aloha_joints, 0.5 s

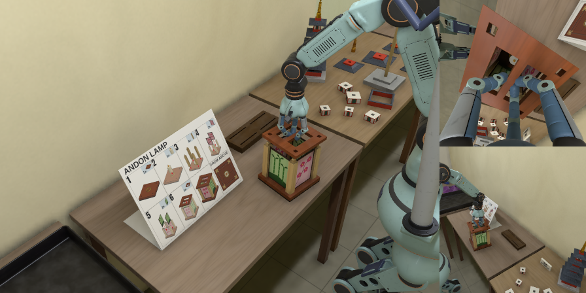R joints -16 15 116 -1 45 26, 378 114 211, -7 0 -100, 99 -15 -7, 11, tips 0 -18 148, 7 8 145, -7 8 144. Torso joints 278. Base. Camera -212 1126 1104, 52 -57 -63, -75 -66 -2
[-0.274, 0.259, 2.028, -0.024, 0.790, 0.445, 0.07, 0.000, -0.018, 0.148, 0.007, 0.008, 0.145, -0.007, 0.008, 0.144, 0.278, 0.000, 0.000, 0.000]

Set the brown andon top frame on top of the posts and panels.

[-0.270, 0.274, 2.038, -0.011, 0.758, 0.426, 0.00, 0.000, -0.006, 0.142, 0.003, 0.001, 0.141, -0.003, 0.001, 0.141, 0.278, 0.000, 0.000, 0.000]
